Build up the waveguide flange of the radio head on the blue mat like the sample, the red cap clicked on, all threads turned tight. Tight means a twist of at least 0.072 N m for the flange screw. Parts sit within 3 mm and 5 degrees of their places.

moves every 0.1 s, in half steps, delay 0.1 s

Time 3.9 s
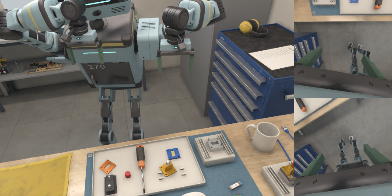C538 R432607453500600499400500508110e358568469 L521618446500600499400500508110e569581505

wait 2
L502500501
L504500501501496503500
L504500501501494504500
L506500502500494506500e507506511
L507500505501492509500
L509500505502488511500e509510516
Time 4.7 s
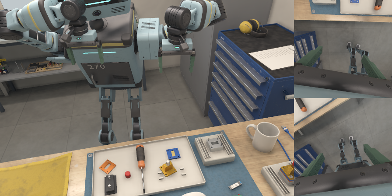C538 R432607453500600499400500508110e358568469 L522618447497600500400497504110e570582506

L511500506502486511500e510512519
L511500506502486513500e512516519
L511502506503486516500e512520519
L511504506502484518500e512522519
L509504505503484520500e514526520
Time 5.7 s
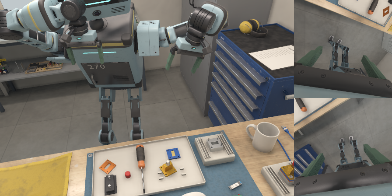C538 R432607453500600499400500508110e358568469 L527619449463593500410464476110e577595515

L494504498508484531500e511544506
L489502496510486531500
L485502495512490532500e507546492
L482500491512492532500e504538489
L476496489512492532500e503540484
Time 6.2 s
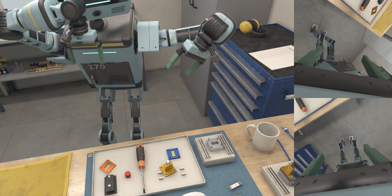C538 R432607453500600499400500508110e358568469 L524620449438579501427443461110e580607516

L471494487515494531500e502544477
L467492484515498531500e498542470
L466490484515500529500e498538465
L461484484516502527500e494532462
L455480484518504526500e492526457
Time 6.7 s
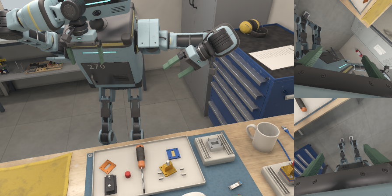C538 R432606453500600499400500508110e358568469 L517618445418557507448431450110e579618509

L453478483519506524500e488520451
L451476483515508522500e486512450
L446474479513508522500e483508452
L440470477508510524500e480506448
L436466471499514527500e477498445
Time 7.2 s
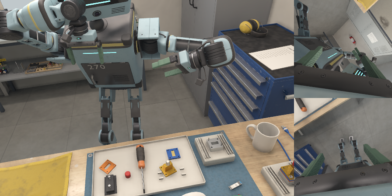C538 R432606453500600499400500508110e358568469 L504612440409535520460429442110e576623496

L436468466491512531500e476492447
L432466463487508531500e474490448
L434466464486506529500e476482455
L435470462484504526500e472478454
L438474461486500522500e471474456
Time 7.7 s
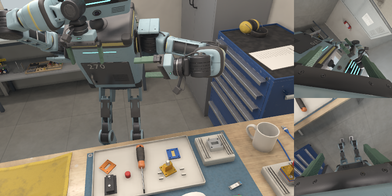C538 R432606453500600499400500508110e358568469 L486603431405512528475416451110e569621482

L439474461487498519500e473470463
L443480465486494514500e475470468
L446480466487492512500e476468472
L451484465487492508500e472464471
L453486466487492506500e475462476
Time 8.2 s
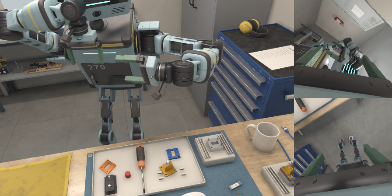C538 R432607453500600499400500508110e358569468 L470596421403499525491408463110e562613471

L457492466488490504500e477464481
Re499498502 L463494468487490502500e478466486
L468490470487490502500e477460488
L471496473489488500500e482468491
L475492474487488500500e485472495
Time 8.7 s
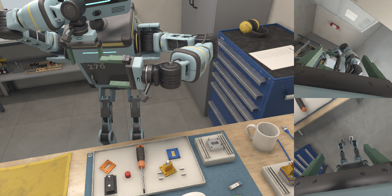C538 R432607453500600499400500508110e358568469 L459594412402498518497403474110e555603466

L481496476488490498500e485474495
L485498478491492497500e485476495
L488498481492492497500e490480499
L489498483492494497500e490482499
L491500488494494498500e492484499
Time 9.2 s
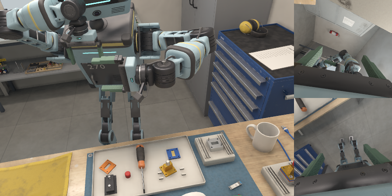C538 R432606453500600499400500508110e358568469 L453592405400501509497401484110e551596464

L494498492496496499500e496490501
L498498495498498499500e497494501
hold
hold
hold
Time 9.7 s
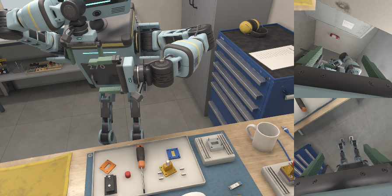C538 R432607453500600499400500508110e358568469 L452592403400502506497401487110e549593464

hold
hold
Re503516486
Re504530476
Re504530478
hold
